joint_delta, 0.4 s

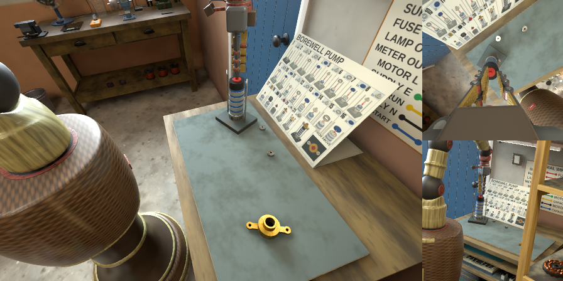R joints 9 16 25 85 0 53 41, 631 -93 240, 1 0 -100, -76 -65 0, 22. Torso joints 299. Base. Camera 218 -561 555, 36 59 -72, 81 -58 -8

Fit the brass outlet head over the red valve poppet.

R579461503534505505349523
